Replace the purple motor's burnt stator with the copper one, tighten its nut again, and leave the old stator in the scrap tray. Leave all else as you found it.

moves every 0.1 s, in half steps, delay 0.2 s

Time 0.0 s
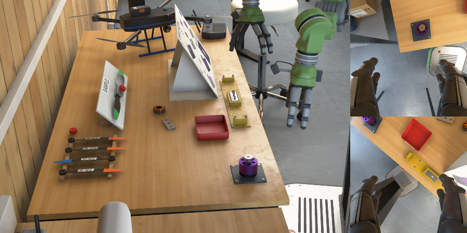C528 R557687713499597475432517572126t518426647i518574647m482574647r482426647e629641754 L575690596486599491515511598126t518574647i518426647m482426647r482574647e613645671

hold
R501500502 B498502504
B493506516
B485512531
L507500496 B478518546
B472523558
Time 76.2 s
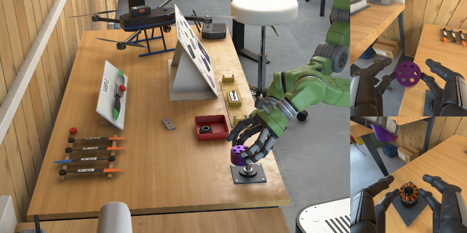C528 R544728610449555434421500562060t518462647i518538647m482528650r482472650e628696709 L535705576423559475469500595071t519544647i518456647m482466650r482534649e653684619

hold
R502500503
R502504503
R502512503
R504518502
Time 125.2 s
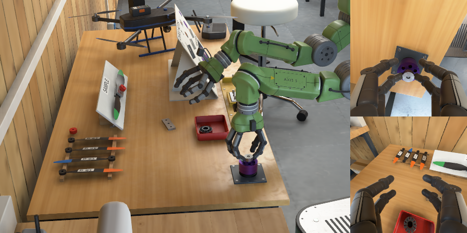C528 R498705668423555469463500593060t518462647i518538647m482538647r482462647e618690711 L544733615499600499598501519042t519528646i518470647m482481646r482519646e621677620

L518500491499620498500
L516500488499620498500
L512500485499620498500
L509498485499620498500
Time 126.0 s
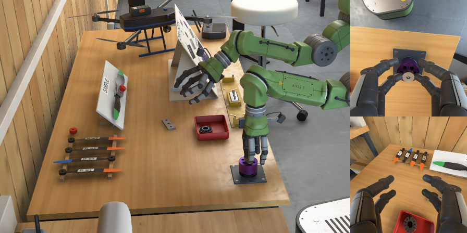C528 R498705668423555469463500593060t518462647i518538647m482538647r482462647e618690711 L549733610500600500499500400042t519528646i518470647m482481646r482519646e625685618

L492498486497620499500
L486500490497622499500
L486500492500622500500
L483498496500622500500
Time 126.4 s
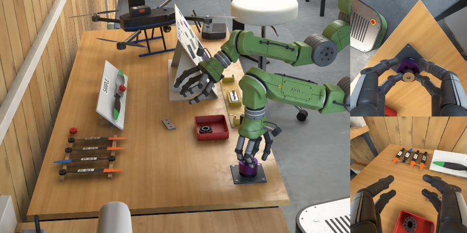C528 R498705668423555469463500593060t518462647i518538647m482538647r482462647e618690711 L548733607500600500423500437042t519528646i518470647m482481646r482520646e623688617

L484498501498618501500
L486498504498608501500
L489498505498590501500
L495498503500554500500
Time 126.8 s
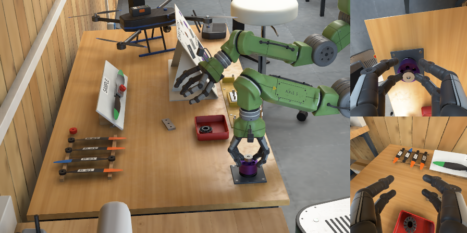C528 R498705668423555469463500593060t518462647i518538647m482538647r482462647e618690711 L544733606500600500402500520042t519528646i518470647m482482646r482520646e618689616

L498498501501520502500
hold
hold
Lm500509497r500491497
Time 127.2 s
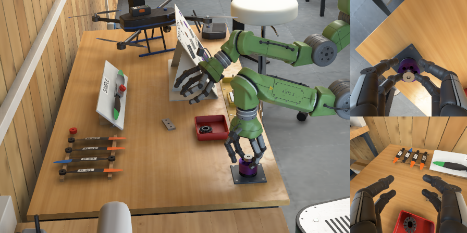C528 R498705668423555469463500593060t518462647i518538647m482538647r482462647e618690711 L542733607500600500420500559042t519528646i518470647m482481646r482520646e616690616

Lm500503499r500497499
L503498501500498500500t500501500i500499500m500499500r500501500
L503500501500492500500t500502500i500498500m500499500r500501500
L506500499500466500500m500499500r500502500
L512500497500434500500t500501500i500499500m500499500r500501500
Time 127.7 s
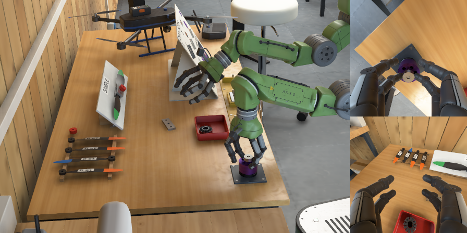C528 R498705668423555469463500593060t518462647i518538647m482538647r482462647e618690711 L542733607499600500419499559042t519529646i518470647m482480646r482521646e617690616

L516498499500406500500t500498500i500502500
L517498501500392500500i500502500
L517498504500386500500m500497500r500503500
L516500507500384500500m500496500r500505500
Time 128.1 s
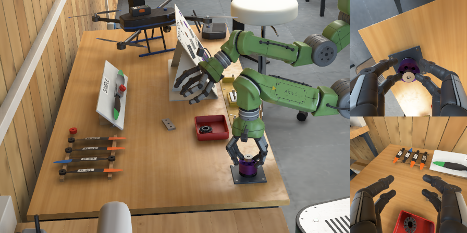C528 R498705668423555469463500593060t518462647i518538647m482538647r482462647e618690711 L544734606499600500402500519045t519530646i518469647m482479646r482522646e619689616

L514500510500384500500m500493500r500506500
L510500513503384501500t500501500
L507498512503384501500
L505498511500384500500
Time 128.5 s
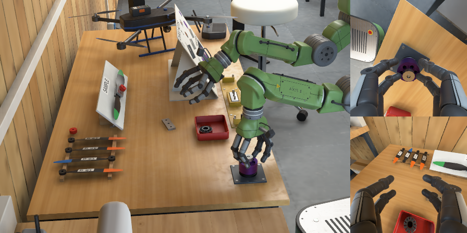C528 R498705668423555469463500593060t518462647i518538647m482538647r482462647e618690711 L547734608500600499420499440041t519528646i518471647m482475646r482526646e622687617

L502500511500386500500e499488503
L499500510500386500500e497492502
L496500509500384500500
L495498508501384502500
